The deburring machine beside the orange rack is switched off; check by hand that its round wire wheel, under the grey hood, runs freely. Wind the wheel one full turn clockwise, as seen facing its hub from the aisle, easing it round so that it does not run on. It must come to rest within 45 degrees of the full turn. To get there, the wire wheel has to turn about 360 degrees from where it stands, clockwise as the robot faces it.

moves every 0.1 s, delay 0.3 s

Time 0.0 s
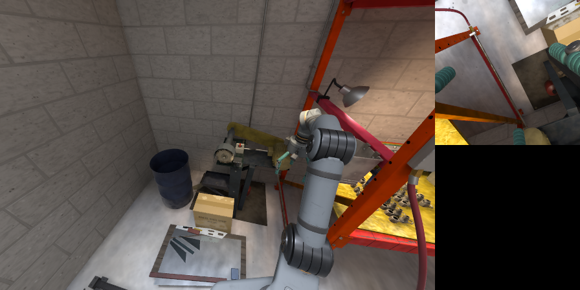C535 R596640383500600499400500492128e578560328

hold
B501503499
B503510497
B506520494
B509530490
B511539487
B513548485
B515555483
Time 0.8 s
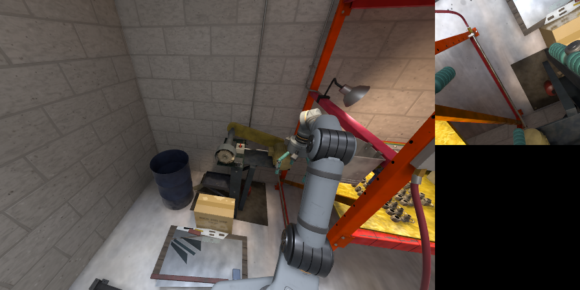C535 R596640383499600500400499492128e579560328

B516559482
B515564480
B514566479
B514566479
B513566480
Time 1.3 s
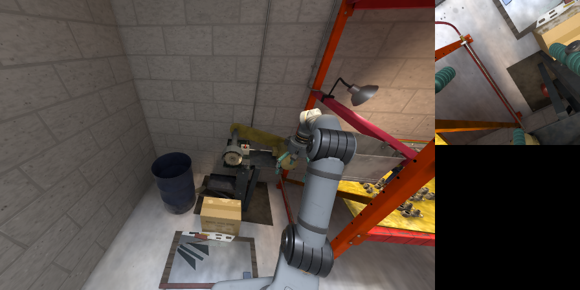C535 R596640383500600500400500492128e578560328

B512563481
B510558482
B507553483
B506546485
B505538488
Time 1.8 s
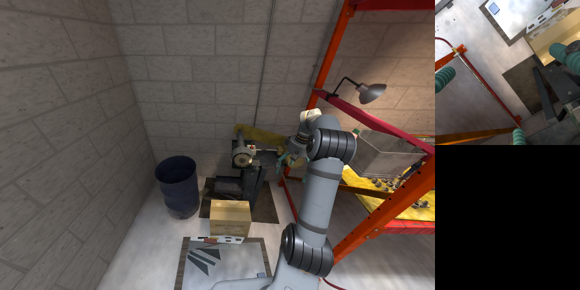C535 R597640383500600499400500492128e582560328

B503528491
B502518494
B501509497
hold
hold
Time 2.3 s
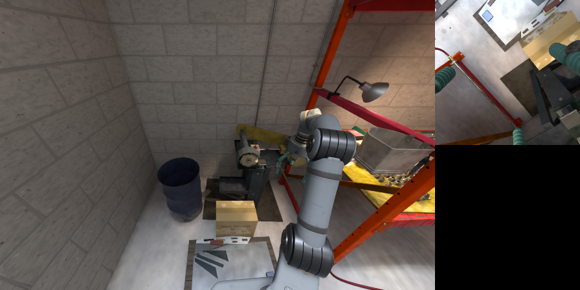C535 R597640383500600499400500492128e580559328

hold
hold
hold
R497504502501497500500
R495508506503492500500
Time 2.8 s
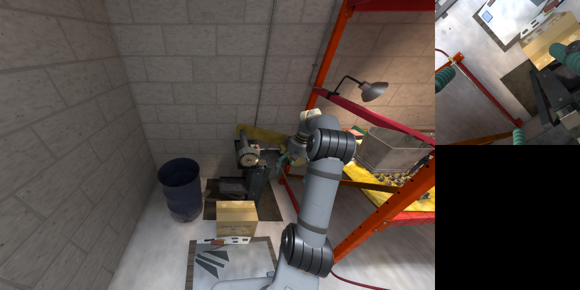C535 R596640383500600499400500492128e578560328

R490515511506485499500
R486520515509479498500
R483525518511474497500
R481527521513470496500
R480528523514468494500
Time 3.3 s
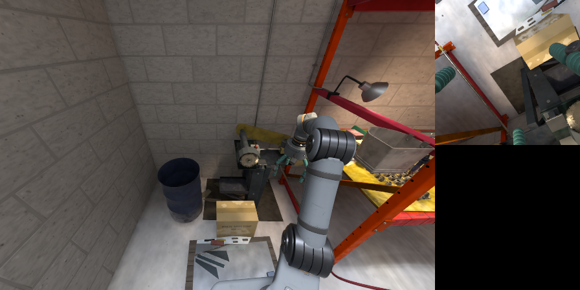C535 R593645386500600505403501476128e577559327

R481528523514468492500
R482526523515469490500
R482525523515469489500
R483523523515469487500
R485523523515470485500
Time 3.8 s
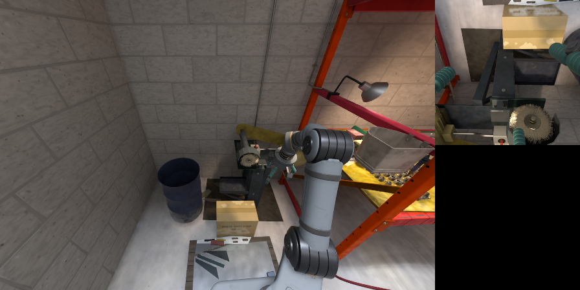C535 R583660398501596529431522431128e575559326

R486522524515471483500
R485520524515472482500
R484518524515472480500
R487517524515474478460
R489516524515475476460
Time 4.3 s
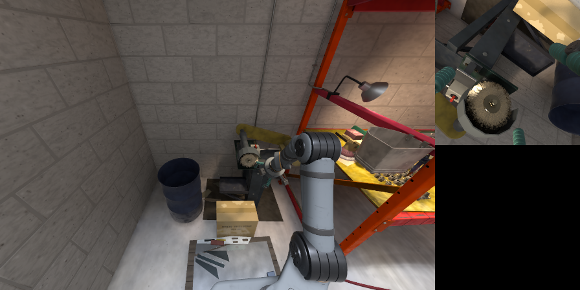C535 R575672410502584555486554417128e573564332

R490514523515477476460
R491513523515478474460
R491512523516480473460
R492511524516481471460
R493509524516483470465
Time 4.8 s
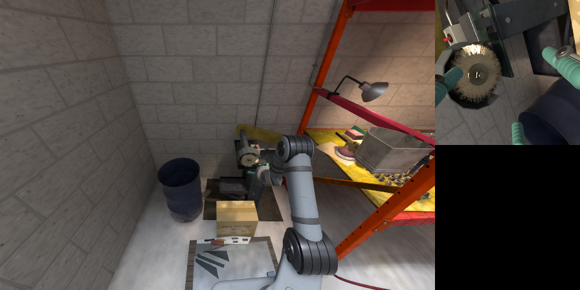C535 R569681423502565576547567442109e568575347

R494507523516485469500
R495506523516487469500
R496505523516489469500
R497504522516491468500
R498502520515493469500
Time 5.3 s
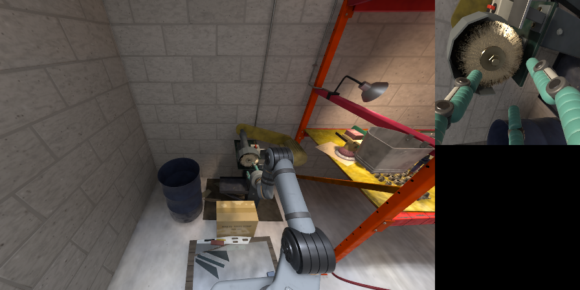C535 R565686435502538592590539482063e565597360

R499500518514496472500
R499500516512497476500
R500500513510498480500
R501499509507500487500
R500499505505500492500
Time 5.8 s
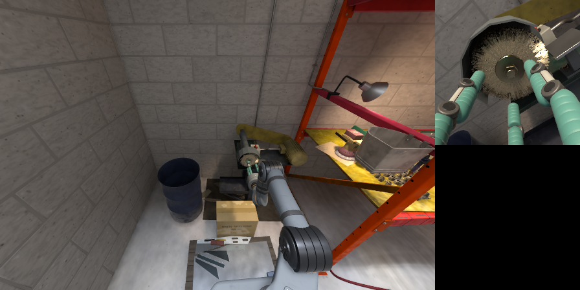C535 R563687445502513599600492499060e563619365

R500499503502500496500
hold
R500500500
hold
R500501500500500500474
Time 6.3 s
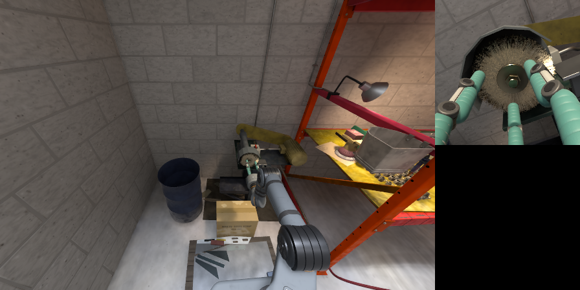C535 R563687450502500600595469498060e563629365

R500503504
R501505508
R501507512
R501508514
R500507513
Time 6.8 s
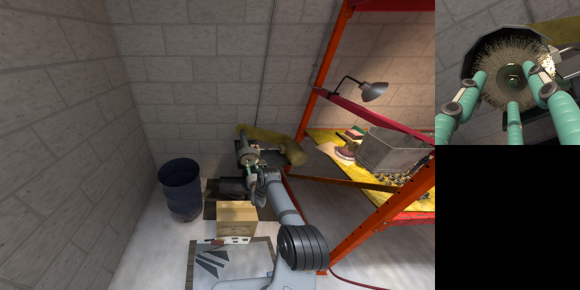C535 R563688451502500600595469498052e563629365

R501505512
R501503510
R501502509
R500501506
R500500504
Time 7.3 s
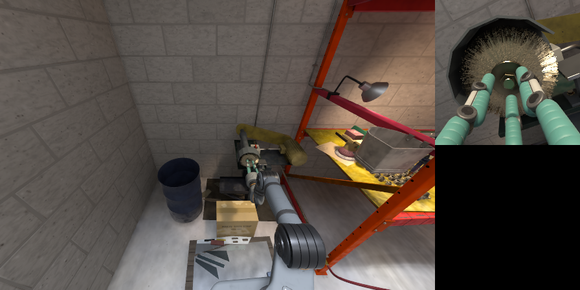C535 R564691458502500600595469498034e563635365

hold
hold
hold
R500500500500500500479
hold
hold
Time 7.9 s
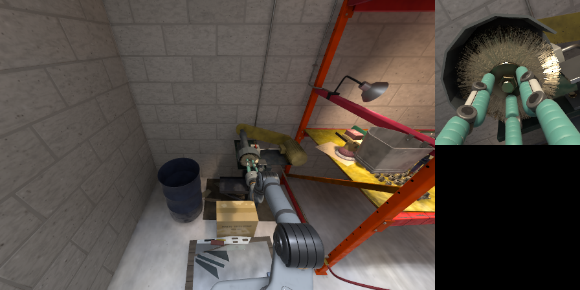C535 R564691460502500600595469498034e563636365

hold
hold
hold
hold
hold
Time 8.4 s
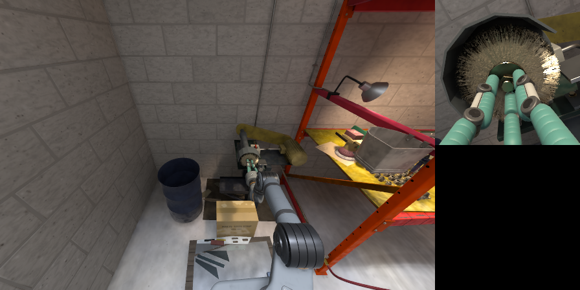C535 R564691460502500600595469498023e563636365

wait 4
R501499500500500507500
R501499500501500515500
R501499500501500526500
R501499500501500536500
R501499500502500544500
R501499500502500548500e502501495
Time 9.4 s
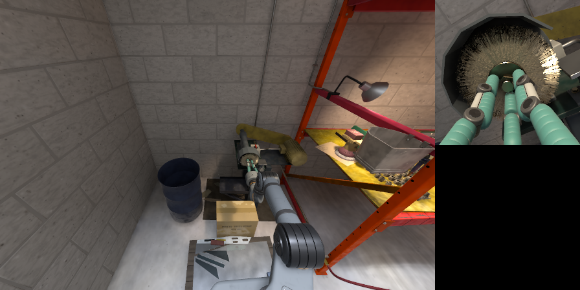C535 R564691460502500600598479498023e563636365

R501499500502500550500
R501499500502500551500
R501499500502500551500
R501499500502500551500
R501499500502500551500
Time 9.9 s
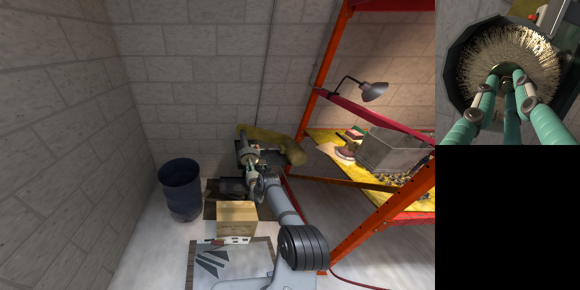C535 R564691460502500600587549498023e564637364

R501499500502500551500
R501499500502500550500e503505493
R501499500502500551500
R501499500502500552500
R501499500502500551500
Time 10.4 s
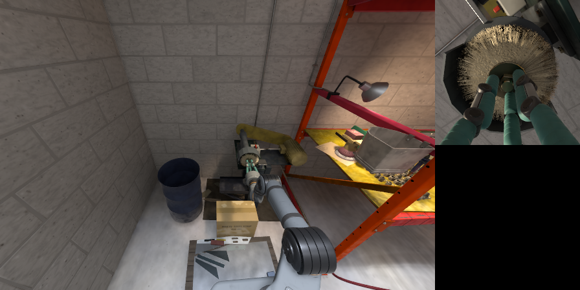C535 R564691460502501600501600499023e564637362

R501499500502500551500
R501499500502500551500
R500499500502501551500
R500499499502501551500
R500499499502500551500
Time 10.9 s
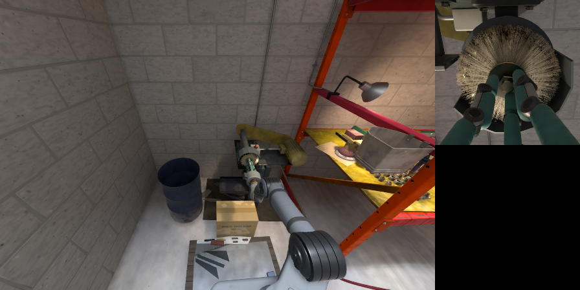C535 R564691460502501600419558501023e566639358

R501499499502500551500
R501499499503500551500
R500499499503500551500
R500499499502500550500
R500499499502500550500
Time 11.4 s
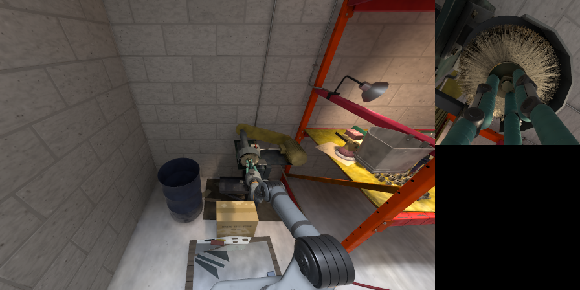C535 R564691460502502600406467502023e567640355

R500499499502500551500
R500499499502500551500
R500498499502500552500
R500498499502501551500
R500498499502501549500
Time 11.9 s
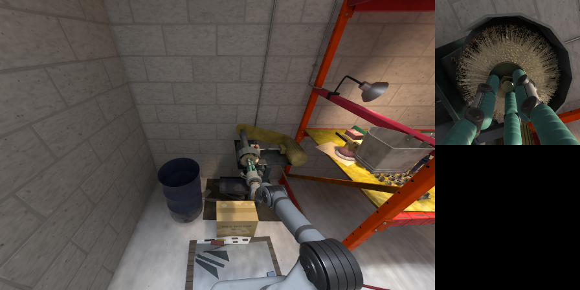C535 R564691460501501600472404501023e568644350

R500498499502500547500
R500498499502500544500
R500498499502500540500
R500498499502500534500
R500498499502500527500
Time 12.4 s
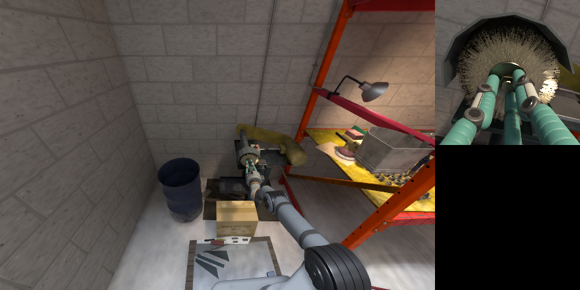C535 R564691460502501600560420500023e569648346

R500498499502501518500
R500498499501501511500
R500498499501500506500
hold
hold
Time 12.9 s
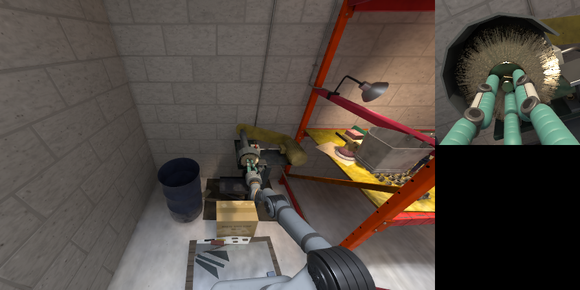C535 R564691460502501600594466499023e570651343

R500498499501500499513
hold
hold
hold
R500502499500500500540
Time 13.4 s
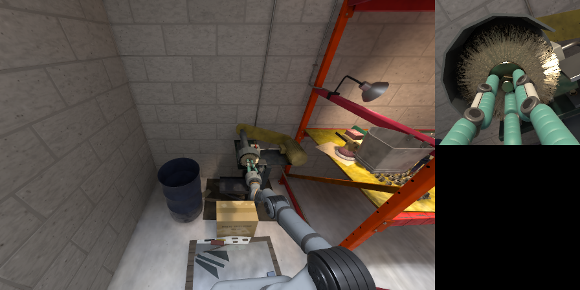C535 R564691460502500600596471498025e570651343

R500501495500500499540
R500501489500500499540
R499500481500500498540
R499500474500500497540
R499500469500500496540
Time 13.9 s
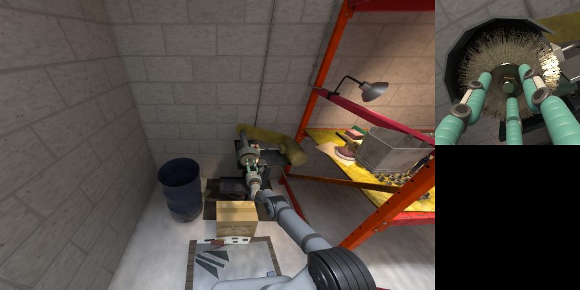C535 R564691460502500600596470498043e570651342

R499500468500500496540
R499500469500500496540
R498501471500500496537
R499500478
R499500486500499499500
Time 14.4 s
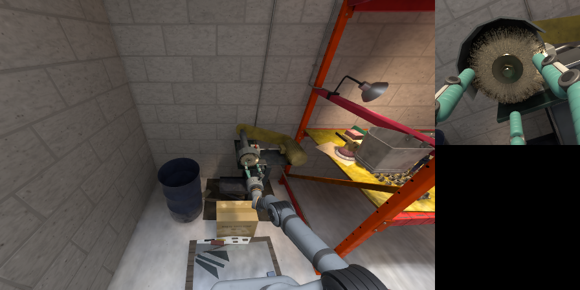C535 R564691447502500600594465498086e571648332

R500501493500499499500
hold
hold
hold
hold
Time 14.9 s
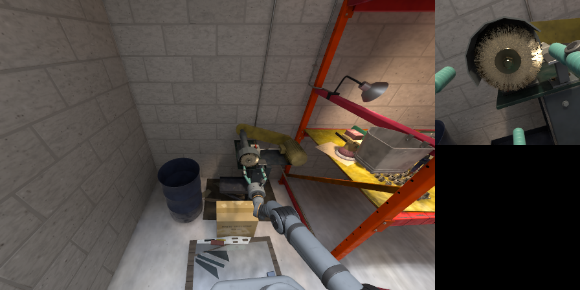C535 R564691435502500600592461498128e570645325

hold
hold
hold
hold
hold
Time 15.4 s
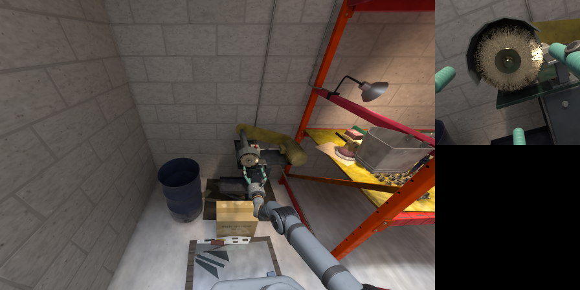C535 R564691435502500600592461499128e570645325

hold
hold
hold
hold
hold
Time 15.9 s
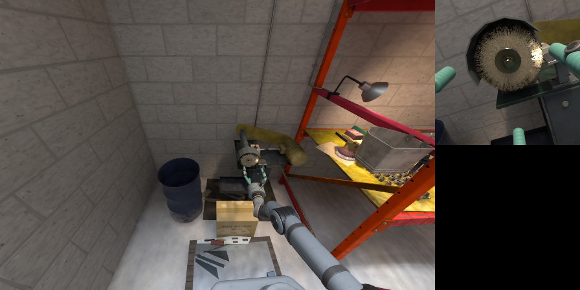C535 R564691435502500600592461499128e570645325

done
